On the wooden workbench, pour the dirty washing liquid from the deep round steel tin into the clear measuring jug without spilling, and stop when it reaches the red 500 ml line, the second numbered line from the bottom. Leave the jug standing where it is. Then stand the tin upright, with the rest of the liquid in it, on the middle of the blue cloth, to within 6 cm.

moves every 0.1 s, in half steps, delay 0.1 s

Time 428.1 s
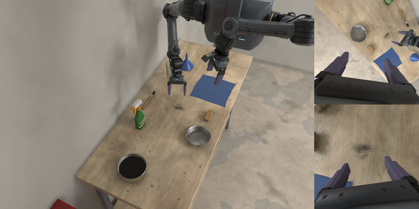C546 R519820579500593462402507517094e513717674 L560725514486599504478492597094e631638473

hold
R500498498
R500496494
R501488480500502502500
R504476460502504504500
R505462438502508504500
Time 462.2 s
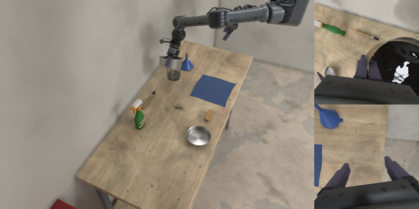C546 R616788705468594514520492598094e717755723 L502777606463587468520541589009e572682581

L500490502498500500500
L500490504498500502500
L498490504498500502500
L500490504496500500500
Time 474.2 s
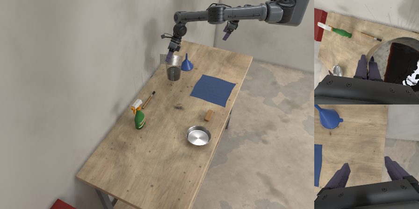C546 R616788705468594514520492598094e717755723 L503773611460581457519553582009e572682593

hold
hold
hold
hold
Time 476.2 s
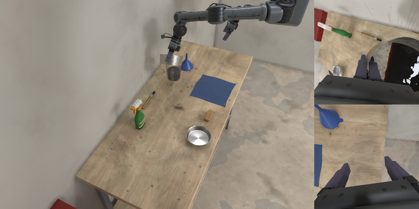C546 R616788705468594514520492598094e717755723 L503773611460581457519553582009e572682593

hold
hold
L500500500504500498500e498496506
Re500506496 L500506498508500498500
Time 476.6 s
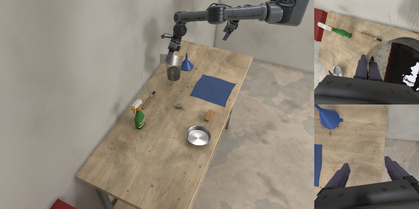C546 R616788705468594514520493598094e717755723 L503773611460581457519553582009e572682593

L498512498514500498500e498500480
Re500512490 L500516490518498496500e498500470
L496516496522500496500
L500524490524500494500
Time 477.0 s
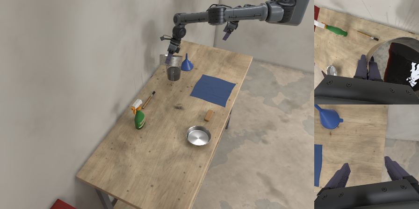C546 R616788705468594514520492598094e717755724 L503777610463586465519544588009e572681588

L498520492526500494500
L496528494528500494500
L498530494528500494500
L500528492528500494500
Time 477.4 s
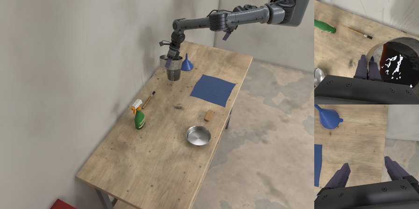C546 R616788705468594514520493598094e717756722 L503783608466592482521526594009e572683577

L498524496528500494500
L498522498526500494500
L500520500524500494500
L500516502522500496500
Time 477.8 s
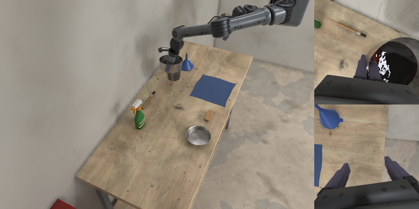C546 R616788705468594514520493598094e717756722 L503789608470596500521507597009e574687567

L500512502518500496500
L500506500512500498500
L500502500
hold
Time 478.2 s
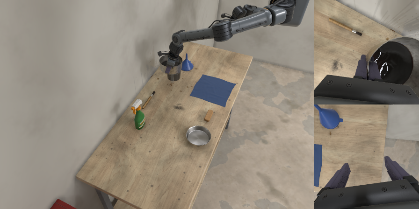C546 R616788705468594514520493598094e717756722 L503792608472596509521497598009e575690563

hold
hold
hold
hold
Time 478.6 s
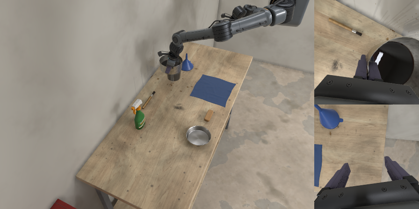C546 R616788705468594514520492598094e717756722 L503792608472596509521497598009e575690563

hold
hold
L500494502
hold
